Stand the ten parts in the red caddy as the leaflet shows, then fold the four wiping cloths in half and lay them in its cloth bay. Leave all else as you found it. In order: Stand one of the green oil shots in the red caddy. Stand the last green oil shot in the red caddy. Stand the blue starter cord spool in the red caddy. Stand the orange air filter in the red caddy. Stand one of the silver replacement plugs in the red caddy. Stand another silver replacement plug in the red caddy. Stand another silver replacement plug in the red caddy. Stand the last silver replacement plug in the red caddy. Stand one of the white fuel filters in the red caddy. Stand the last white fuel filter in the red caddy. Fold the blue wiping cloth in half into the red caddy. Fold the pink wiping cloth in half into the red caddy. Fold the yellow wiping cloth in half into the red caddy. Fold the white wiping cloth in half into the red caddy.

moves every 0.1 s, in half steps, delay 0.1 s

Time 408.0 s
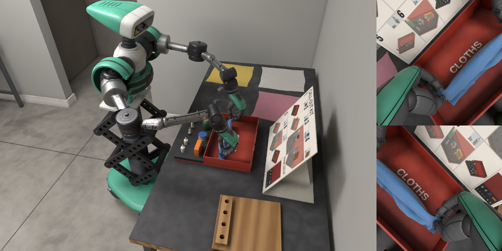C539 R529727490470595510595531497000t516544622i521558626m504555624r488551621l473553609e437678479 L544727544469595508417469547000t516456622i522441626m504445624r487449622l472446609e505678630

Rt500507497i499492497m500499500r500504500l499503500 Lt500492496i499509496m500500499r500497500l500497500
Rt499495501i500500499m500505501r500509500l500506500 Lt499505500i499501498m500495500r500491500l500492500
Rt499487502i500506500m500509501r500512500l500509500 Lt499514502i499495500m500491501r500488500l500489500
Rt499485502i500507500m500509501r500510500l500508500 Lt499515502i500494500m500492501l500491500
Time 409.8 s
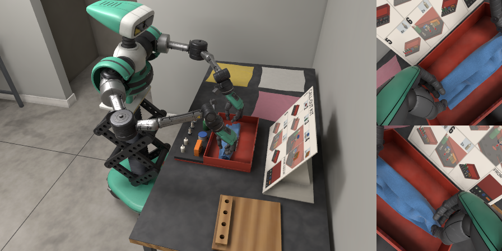C539 R529726493486599509598515488007t515535624i521557625m504557625r488558621l472559609e427678476 L542726541484599499410485542008t515465624i521443625m504442625r487443622l472441609e507677636

R494504513497512473500t499500500i500499500m500499500r500499500l500499500 L486504492490490476500t500499500i500501500r501500500l501500500
R494510513497508473500t500506498i500496499m500498499r500496500l500496500 L486512492488492475500t500496499i500502499m500501500r500499500l500498500
R494522508497504473500t500498501i500503500m500501500r500504500l500503500 L488520496488496475500t501490497i500505498m500503499l500497500
R495530504497502473500t500499501l500504500 L493528500490498476500t500500501i500499500m499500500
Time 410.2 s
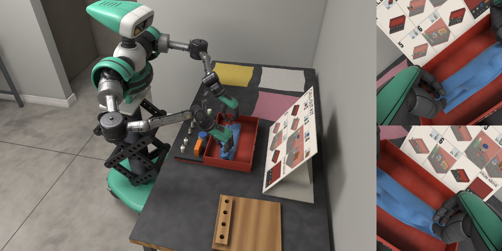C539 R528727495507600507598495481000t515539623i521554625m504555625r488553622l472555609e418678474 L540727539502599490407505536004t515462623i521445625m504443625r487444622l473441609e507680639

R496530502496500478500i500503501 L494528501492500480500t500496499i500502500m500502500
R496524502495500482500 L494524501494500484500t500496499m500501500
R497516500496500488500 L497516500495500489500t500503501i500497501m500500501e501504506
R497510500500500493500e490496498 L499510502497500493500
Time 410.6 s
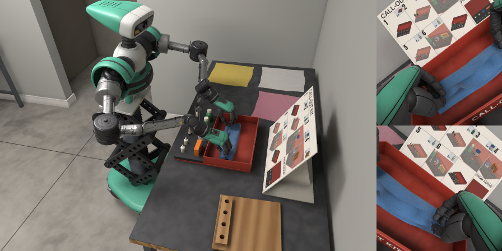C539 R528733496522598504596479481005t515537624i521557626m504557625r488557622l472560609e413680473 L539733539516598485409520535000t515458623i521447625m504445625r487443622l472441609e507683641

Lm500499500
Li500499500
L500500500
hold
hold
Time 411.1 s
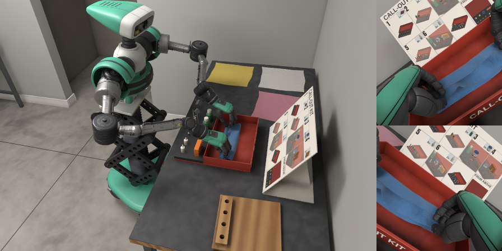C539 R528734496524597504596477481005t515537624i521557626m504557625r488557622l472560609e413679473 L539733539518597484409522535005t515463624i521443625m504443625r487443622l472441609e507683641

R500504500498500499500 L500506500
R500508500 L500510500
R500512500 L497514500
R500510500 L497512500
